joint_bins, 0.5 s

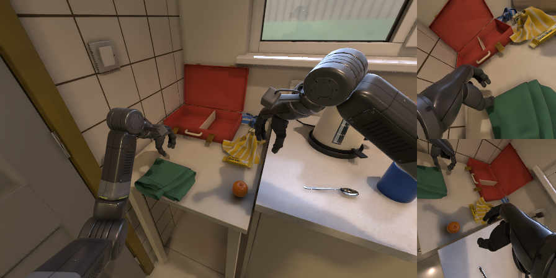R joints 93 20 -59 92 67 -89 30, 541 -6 1051, 0 0 -100, 82 57 0, 46, tips 15 17 124, 24 77 125, 6 78 125, -10 40 66, -21 39 60. L joints 47 24 5 99 28 -100 -5, 575 344 928, 9 -1 -100, -99 9 -9, 32, tips 15 -24 124, 24 -70 125, 6 -70 126, -10 -40 66, -22 -39 60. Torso joints 225. Base. Head 17 29. Camera 135 28 1330, 78 26 -57, 30 -95 -3

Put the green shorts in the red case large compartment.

128 128 128 128 128 128 128 121 128 128 128 128 128 128 128 128 128 128 128 128 128 128 128 137 126 121 119 124 125 130 84 128 128 128 128 128 128 128 128 128 128 128 128 128 128 128 128 128 128 128 128 128
